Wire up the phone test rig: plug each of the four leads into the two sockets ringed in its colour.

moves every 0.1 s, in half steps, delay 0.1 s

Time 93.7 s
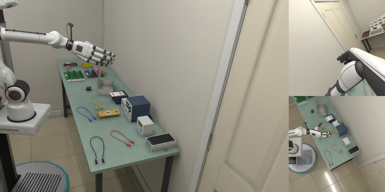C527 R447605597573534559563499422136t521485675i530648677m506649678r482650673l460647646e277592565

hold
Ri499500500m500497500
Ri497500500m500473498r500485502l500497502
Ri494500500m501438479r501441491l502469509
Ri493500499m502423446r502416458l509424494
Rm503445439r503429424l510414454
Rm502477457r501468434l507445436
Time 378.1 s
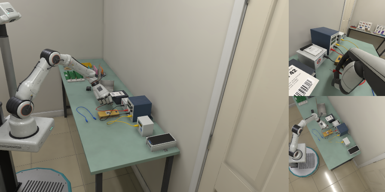C527 R452732665539591515548495412000t525553654i526577656m509564589r486560581l471554577e361625606

R519502499499510498500
R512500499499506498500
hold
hold
R498498497501500497500
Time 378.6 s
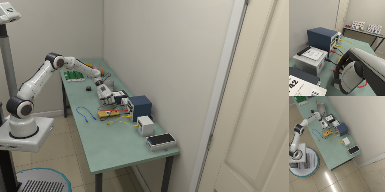C527 R458733665541591510539493408000t525553654i526577656m509564589r486560581l471554577e365631610

hold
hold
hold
R511498505501500497500
R524500510502500496500
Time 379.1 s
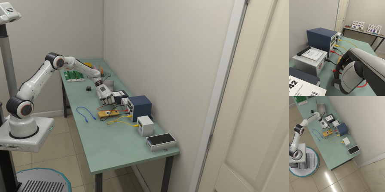C527 R458733665542590510539493408000t525553654i526577656m509564589r486560581l471554577e365631610

R535500513501500494500
R540498516501500494500
R533500514502500496500
R523498509
R513496505
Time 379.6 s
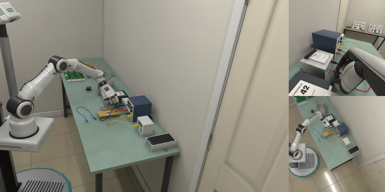C527 R467733668545589511538492408000t525553654i526577656m509564589r486560581l471554577e369637613

R509498503
hold
hold
hold
R501494502513500505500
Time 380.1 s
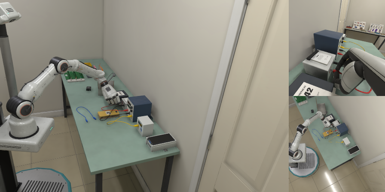C527 R469733669545588511538492408000t525553654i526578656m509564589r486560581l471554577e370638613

R503494501523500509500
R502494499517500508500
Rl500499500
hold
R501500502503498501500
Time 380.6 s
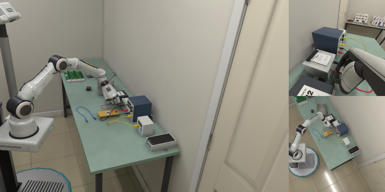C527 R469733670542589520538503408000t525553654i526578657m509564589r486560581l471554577e370634610

hold
hold
hold
R505500504499502498500
R510500508494504499500
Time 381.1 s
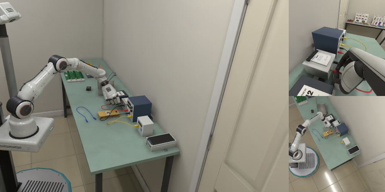C527 R469733670542589520538503407000t525553654i526578657m509564589r486560580l470553577e370634610

R516500509496506498500
R519502511499508498500
R522502514499508498500
R523502513i505478486
hold
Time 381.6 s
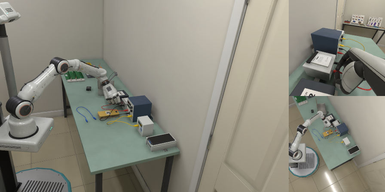C527 R471732670544588516533501405000t521554654i526579657m509564589r486560580l470553577e372639612

R518504509498502501500
R516504509
hold
hold
hold
hold
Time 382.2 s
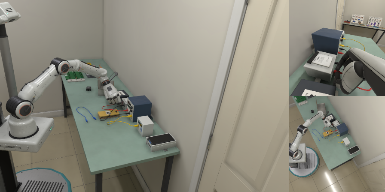C527 R471732671544588516532501405000t520555654i526579657m509564589r486560580l470553577e372640613

hold
hold
hold
hold
R511502505500500500500
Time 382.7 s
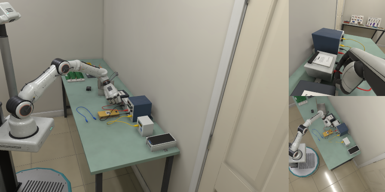C527 R472732671544589515531501405000t521554654i526579657m509564589r486560580l470553577e373641614

hold
hold
R507502503t507519489i505479486
R500500500500496500500t503510495i502489494
R492500496501492502500t500499500i500500501l500500501
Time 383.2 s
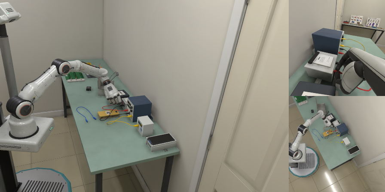C527 R472733671544589514531500405000t521554654i526578657m509564589r486560580l470553577e373642614

R489500495501492502500i500501500l500500501
R491500494501494502500t499498500i500502500l501500500
R491502494501496502500t499498500i500503499l501500500
R491502494501496502500t499497500i499504500
Ri499504500
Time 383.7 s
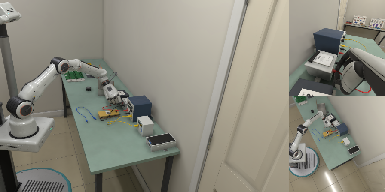C527 R471732671543589517536500407000t522552654i526580657m509564589r485560580l469553577e371638612

Rt500499500
Ri499504501
Rt500501500
Ri499504501
R492502491498500501500
R485502488496500501500i499505502
R479502487494498502500
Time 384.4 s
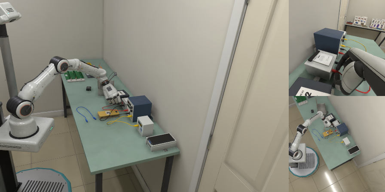C527 R470732670542589517538499407000t521551654i526581656m509564589r485560580l469553577e371637612

R479500490494498502500
R483496492495500503500
R488496493497500502500t501500500i500499500m500499504r500499502l501501502
Rt502500500i500497499m500498509r500498506l501501504
Rm500497511r500499505
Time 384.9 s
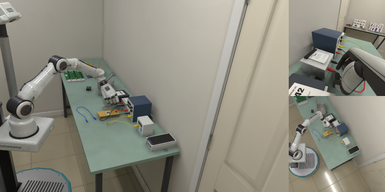C527 R466733668541591512539495408002t521551654i525586658m509564590r485560581l469553577e369635612

Rt502500501i500498499m499499510r500498509
Rt501500500i500499499m499500507l501501502
Rt501500500m500500503r500499507
Rm500501502r500500503l501501502
Rt501502500i501497500m500501502r500500502l500501503
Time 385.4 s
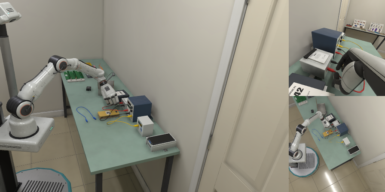C527 R466733668541591512539495408000t524551655i525583657m509561604r486557592l470555582e369635612

R500500500t501504500i501495500
R501502502499500498500t500504500i500495500
R501502502t500504500i500495500l501500500
R503498501t500503500i501495500
R503496501t500503500i500498499
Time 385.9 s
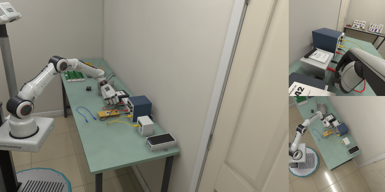C527 R466733669541590512538494408000t524555654i526579657m509562605r486557594l469555585e369637612

R503498501t500499500i500498499
Rt501504498i501495497m500500498r500500499l500500499
Rm500500496r500500497l500501497
Rm500500495r500500496
Rm500500496r500500496l501501497
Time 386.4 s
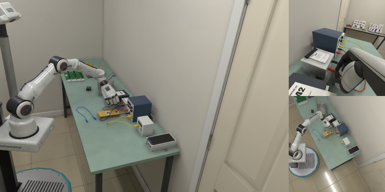C527 R466733669541590512538494408000t523556654i527577657m509562603r486557592l470556583e370637612

Rr500501497l501500497
R503498501m500500498
R506498501
R507498503
R509498503r500500499
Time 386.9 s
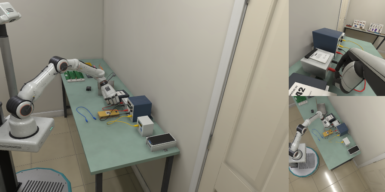C527 R467733669541590512538494408000t523556654i527577657m509562599r486558588l470556579e370637613

R512498504
R513498505
hold
Rt502503499
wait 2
R507496503t502502499r500501500
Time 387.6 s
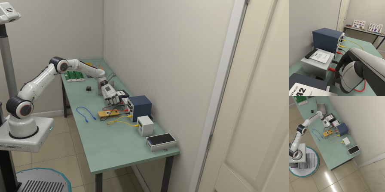C527 R467733669541590511538494408000t523556654i527577656m509562599r486558587l470556579e370638613

R503496501t502499499i500500499m500500503r500500503l500500502
R500496500t501496500i499504500r500498504l500499503
R497498499t501495500i499506500m500500503r500498504l500498504
R495498496t500496501m500500503r500500503l500500503
Ri499504501m499500503
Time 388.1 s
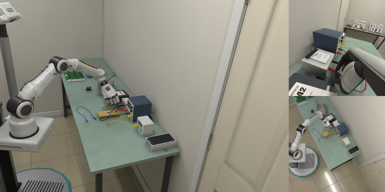C527 R467733669541590512538494408000t524552654i526581656m509562602r486556592l470555583e370637613

Ri500501500m499500503r500501502l501501501
R496498498l501500501
Ri500499500m500500501
hold
hold
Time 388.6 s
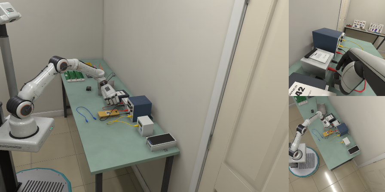C527 R466733669541590512539494408001t524551655i526583657m509562605r486557594l470555585e369637612

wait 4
R491486497
R484472494
R471452486503500501500
R460440476505500504500
R449428467507508503500
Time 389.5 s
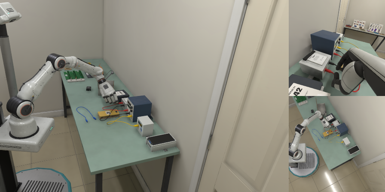C527 R462726667541590513539496408001t524551655i526583657m509562605r486557594l470555585e367632610

R444430460505516504500
R444440460502522503500
R455454465500526500500
R465466473498524501500
R474474479498520501500
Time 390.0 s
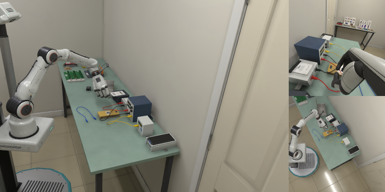C527 R449711657542590510523500403001t524551655i526583657m509562605r486557594l470555585e358619601

R483484485498514501500
R489490491498508501500
R494494494i501499500
hold
hold
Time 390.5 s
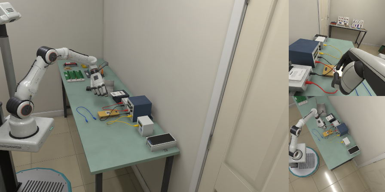C527 R445707655542591506514500401000t524551655i526583657m509562605r486557594l470555585e357618600

Ri499500500
hold
Rt500495506i498506507
Rt500478518i496527519
Rt501459522i495551520
Rt498448515i497551511
Rt499458504i500532501
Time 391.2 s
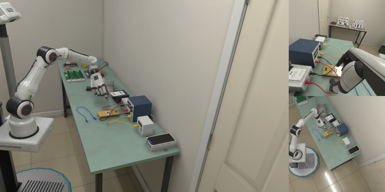C527 R445708655542591506514500401052t525520676i521623679m509562605r486557594l470555585e358618600

Rt497476498i501516497
Rt499489497
hold
R498498497500502500500t499504501i500497501
R496500493500504500500t499511501i500491502
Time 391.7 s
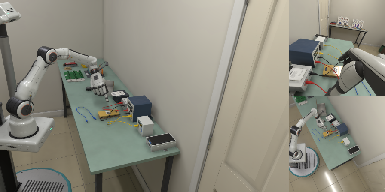C527 R445708655542591505514500401099t522485675i521648676m509562605r486557594l470555585e358618600

R492500491501508502500t499516501i500489501
R484500484501518504500t500512500i500489500
R479502476499526506500t500510500i500489500
R475504474499530506500t500511500i500488500
R473504470500532507500t500512500i500488500
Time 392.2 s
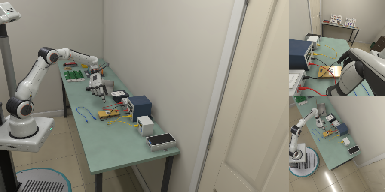C527 R441708650539592499499500400071t521504677i521630678m509562605r486557594l470555585e359620601

R470504467500534507500t500511500i500489500
R472504466500534507500t500510500i500488500
R472504466501536509500t500509500i500488500
R473506467501534509500t500509500i500488500
R473508467501534509500t500509500i500488500
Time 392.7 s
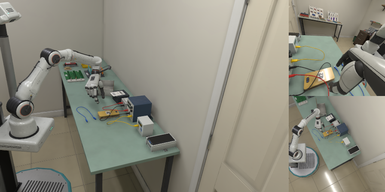C527 R433710642531594489467500406044t521521677i521611678m509562605r486557594l470555585e362621601

R472510466501534509500t500509500i500488500
R472514466503534508500t500510500i500488500
R472516466503534508500t500511500i500494500
R472518466504534507500t500500499
R472520466504534507500t501510498i501488498m500500498r499500498l500500498
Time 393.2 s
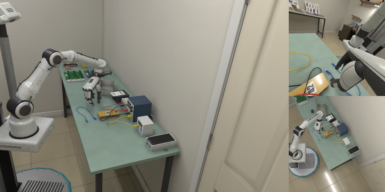C527 R425714633520596483439499421022t521536677i522596678m509562605r486557594l470555585e366621598

R471522464506536508500t500502500i500498500m500500501r499500500l499500500
R471524464506534508500i499500500m500500501l500500501
R473524463506532506500t500501500i499500500m500500501l501500501
R474524465506534506500t499501500i499502500l501500500
R476522468506530506500t500501500
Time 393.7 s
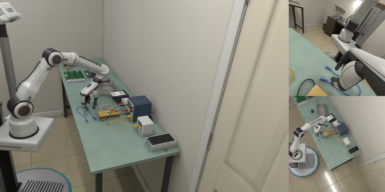C527 R417721624510598483417498444016t522539676i522591678m509562605r485557594l470555585e368619592

R478518471506526506500
R480512477505520504500
R485510481504516502500
R491508487503512501500
R494504492503506501500i501501500m499500500
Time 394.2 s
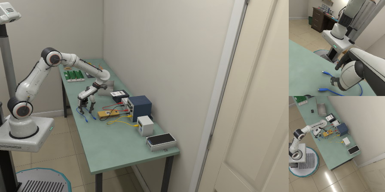C527 R412726618503599486407498463017t521539676i521593678m509562605r485557594l470555585e369616586

R495500496
hold
R499498498500500500500
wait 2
Rt501516500i499500500
hold
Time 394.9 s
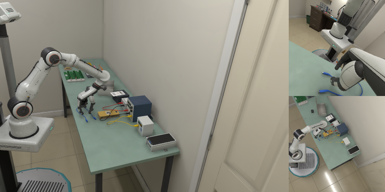C527 R412727617503599486407498464017t522540676i523593678m508562605r485557594l470555585e369616585

Rt502516499m501500500
Rt501508499i499500500
hold
hold
hold
hold
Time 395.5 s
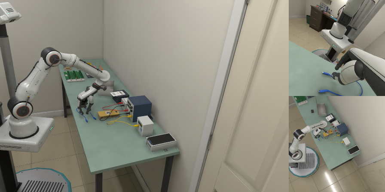C527 R412727617503599486407498464000t523558676i522594678m509562605r485557594l470555585e369616585

hold
R501502494501498502500
R505508489502494503500
R509516484502488506500
R511524481503482508500
R512526482502484506500
R509524484501488504500
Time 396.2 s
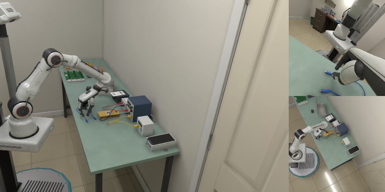C527 R413730615500599488410494456000t523558676i522594678m509562605r485557594l470555585e371617586

R504522492502492503500
R499522496
R499518498
R499512498
hold
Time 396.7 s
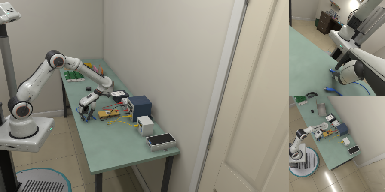C527 R415737613497599489413492451000t523558676i522594678m509562605r485557594l470555585e374620588

hold
R498500497
R499502498t499500500
Rt498500500
hold
Rt497500500
Rt497500500
Rt499498501i500498500
Rt499500501i500495500
hold
Ri500495500
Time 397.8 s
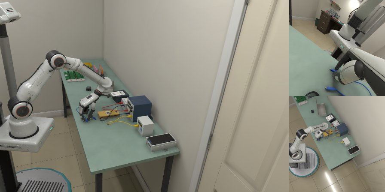C527 R415738613498599489413493451000t522560676i522592678m509562605r485557594l470555585e374620588

Ri500495500
R496502498i500495500
Rt500503498i501494498
Rt501519493i503480493m500500496r500500496l500501497
Rt503533484i506468486m500499495l501500496
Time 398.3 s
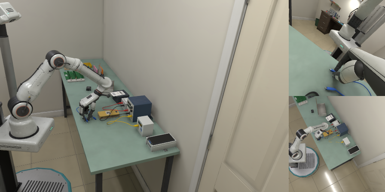C527 R415737613498599489413493451000t522560676i522586678m509562605r485557594l470555585e374620588

Rt504537482i507465484r500500496l501501496
Rt504536482m500500495r500500496l501501496
Ri507464484m500500495r500501496
Rr500501496l501501497
Rm500500496r500501496l500501497
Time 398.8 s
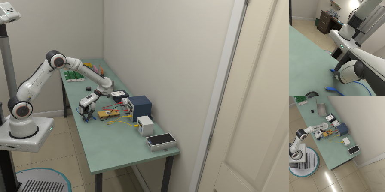C527 R415738613498599489413493451000t522563675i522584677m509562598r486557587l470557579e374620588

Rm500500496r500501496l500501497
hold
Rm500500496r500501496l500501497
hold
Rm500501497r500502498l500501498
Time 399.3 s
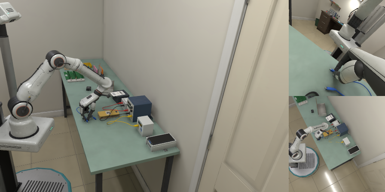C527 R415738613498599489413493451000t522563675i522584677m510562593r486558582l469559574e374620588

hold
Rm499502498r499502499
R498498497
R498490497
R496482491501502497500
R484480470503506491500
